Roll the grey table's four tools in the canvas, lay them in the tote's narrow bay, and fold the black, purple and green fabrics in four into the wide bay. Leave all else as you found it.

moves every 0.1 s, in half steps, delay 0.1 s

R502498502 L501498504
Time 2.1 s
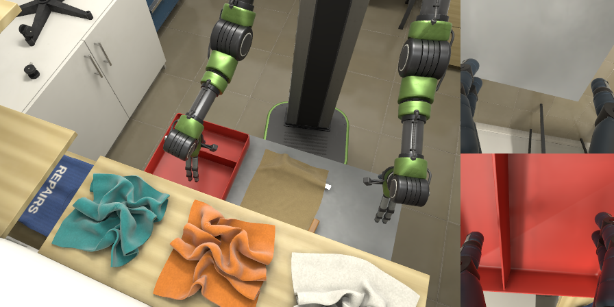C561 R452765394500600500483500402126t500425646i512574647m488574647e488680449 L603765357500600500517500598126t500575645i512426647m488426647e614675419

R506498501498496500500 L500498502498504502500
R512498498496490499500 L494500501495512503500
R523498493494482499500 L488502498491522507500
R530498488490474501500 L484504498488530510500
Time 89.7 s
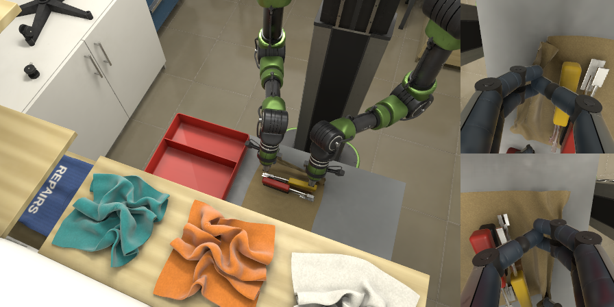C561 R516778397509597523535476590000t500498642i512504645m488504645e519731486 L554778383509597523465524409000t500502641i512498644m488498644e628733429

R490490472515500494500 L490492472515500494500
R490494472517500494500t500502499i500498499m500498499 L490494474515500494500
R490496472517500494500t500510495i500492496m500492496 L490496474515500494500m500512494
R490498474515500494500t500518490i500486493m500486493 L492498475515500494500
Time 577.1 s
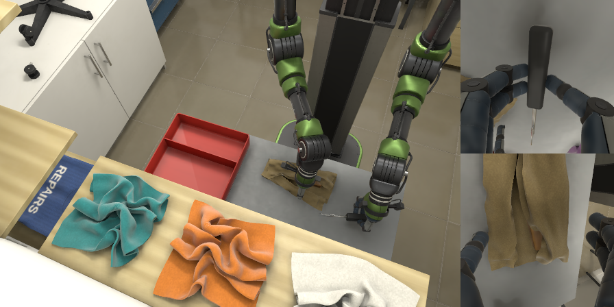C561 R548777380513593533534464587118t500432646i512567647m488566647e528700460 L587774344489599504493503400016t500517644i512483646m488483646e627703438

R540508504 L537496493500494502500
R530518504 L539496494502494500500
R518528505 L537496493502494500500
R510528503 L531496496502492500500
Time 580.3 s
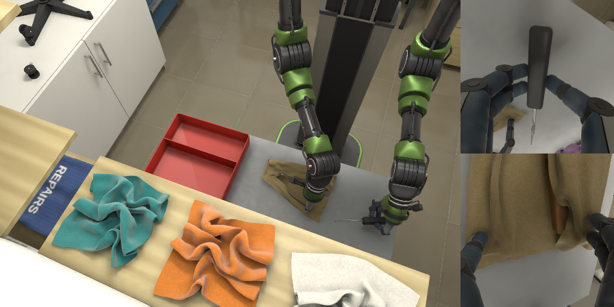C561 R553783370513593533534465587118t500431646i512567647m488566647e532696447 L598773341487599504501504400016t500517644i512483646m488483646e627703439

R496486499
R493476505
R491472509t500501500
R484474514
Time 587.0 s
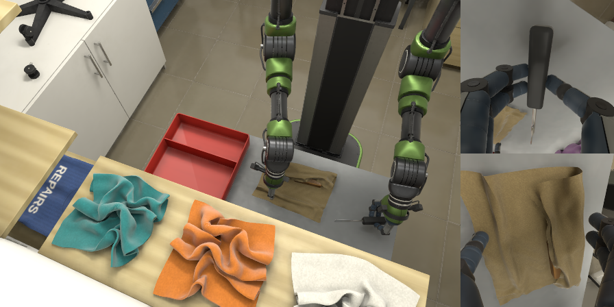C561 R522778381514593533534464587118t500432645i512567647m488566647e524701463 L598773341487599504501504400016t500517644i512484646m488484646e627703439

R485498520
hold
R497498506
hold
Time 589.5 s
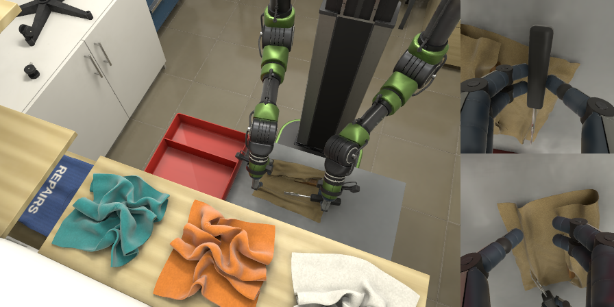C561 R509774380513599508543487589035t500474645i512526646m488526646e524702476 L558777362497600505479504402016t500517644i512484646m488484646e624702436

R488498496492504503500 L447508533501510496500
R489498494490504502500 L447510533498508498500
R491500495490504502500 L449516531498508498500
R490500497490506502500 L455522528500508498500
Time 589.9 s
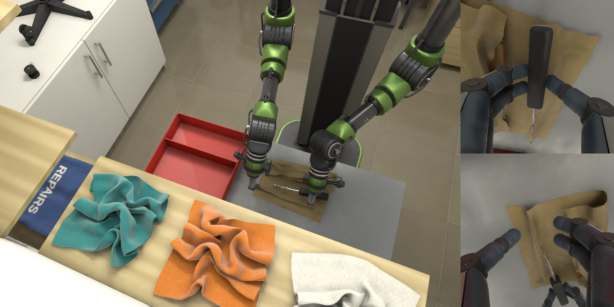C561 R507774379512599502546493589038t500472646i512527647m488527647e524702477 L549778368500600505474505404016t500517644i512484646m488484646e620702434

R492498497 L470526522
R494498499494504501500 L484524512500502500500
L497518506
R500500500498500502500 L500512502
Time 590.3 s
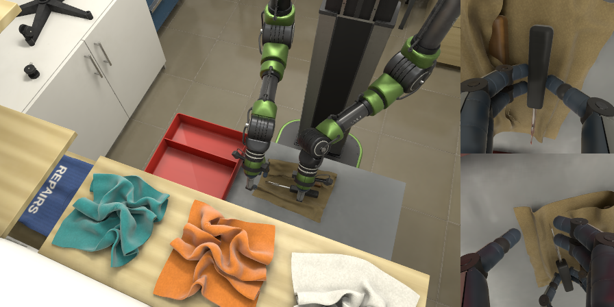C561 R505774378511599497548497587038t500472646i512527647m488527647e524703479 L543783372501600505471505405016t500517644i512484646m488484646e616702432

L502508502
L500508500
R502498502 L502508500
L502508500
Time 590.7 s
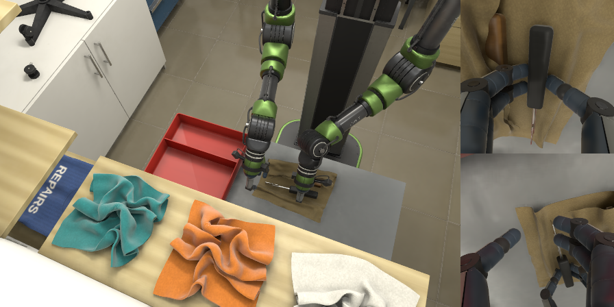C561 R505774378510599496548499587038t500472646i512527647m488527647e524703479 L543785372501600504471505404016t500517644i512484646m488484646e616702432

L502508502
L500506502t500486494i500513495m500513495
Lt500495499i500505499m500504499
Lt500501500i500499500m500499500
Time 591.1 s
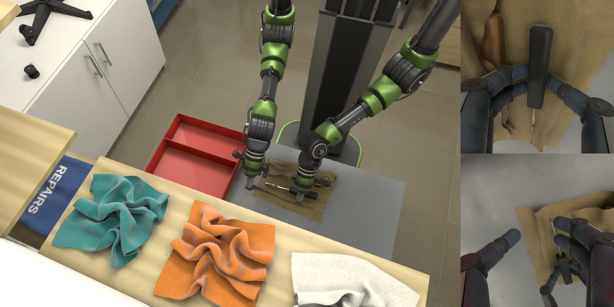C561 R505774378510599496548499587038t500472646i512527647m488527647e524703479 L543787372501600504471505404016t500517644i512484646m488484646e615701431

Lt500502500i500498500m500498500
Lt500502500i500497500m500497500
hold
hold
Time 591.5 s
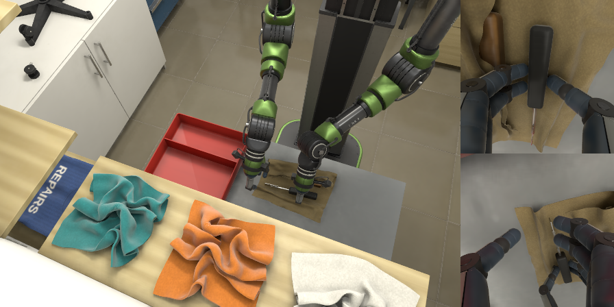C561 R505774378510599496548499587038t500472646i512527647m488527647e524703479 L542787372501600504471505404021t500520644i512481646m488481646e615701431

Lm500499500
Lt500502500i500498500m500498500
L502494500
L502486500
L502478502t500502501
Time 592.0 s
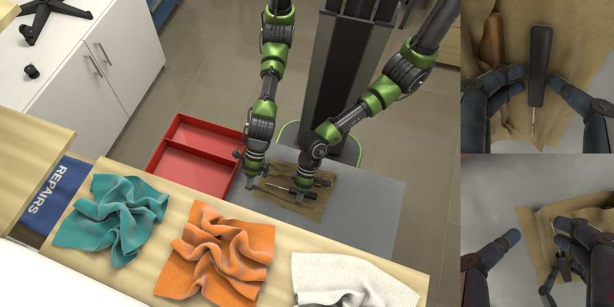C561 R505774378510599496548499587038t500472646i512527647m488527647e524703479 L543786372501600504471505404026t500522644i512479646m488479646e615701431

L502472502m500499501
L504470503
L503468505i500499500
L505470509498500500500
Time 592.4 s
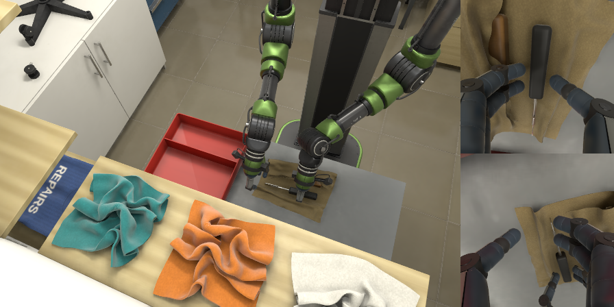C561 R505774378510599496548499587038t500472646i512527647m488527647e524703479 L543782372501600504471504404028t500523645i512478646m488478647e616702432

L508472513496502501500
L510474518494502501500
L511476520494502501500
L510482518496502501500
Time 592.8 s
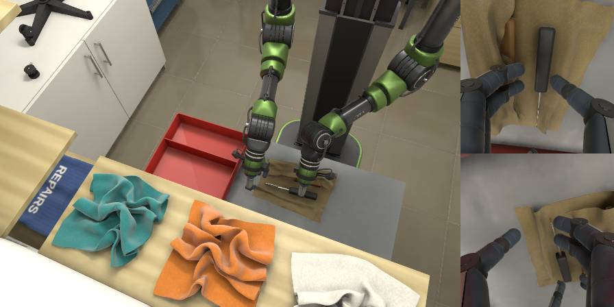C561 R505774378510599496548499587038t500472646i512527647m488527647e524703479 L544777374500600502470502405029t500523645i512477646m488478647e620702435

L508488513496502501500
L507494509
hold
L502498502
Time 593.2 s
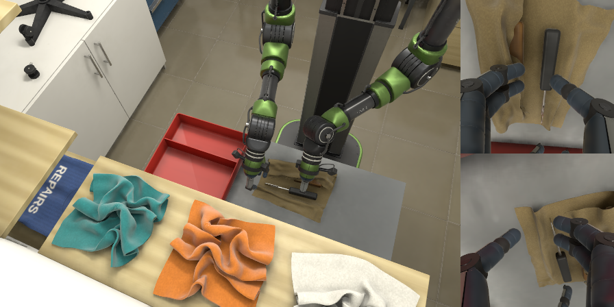C561 R505774378510599496548499587038t500472646i512527647m488527647e524703479 L545775376500600499469499405029t500523645i512477646m488478647e623702437

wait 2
Lt500509500i500492500m500492499
L501498504t500517500i500483500m500483499
Lt500524500i500476500m500476500
L503498507t500527500i500473500m500472500
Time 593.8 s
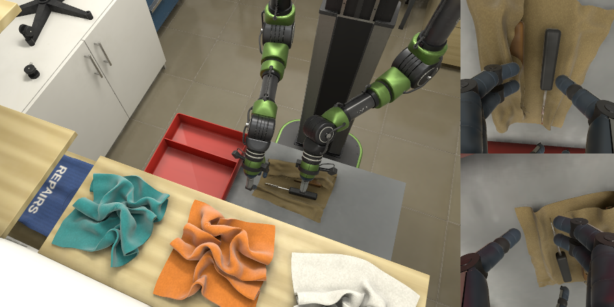C561 R505774378510599496548499587038t500472646i512527647m488527647e524703479 L545775376500600500469499405049t500534646i512468646m488468646e623702437

Lt500526500i500474500m500474500
L505498507t500521500i500480500m500479500
Li500487499m500487499
L503498507
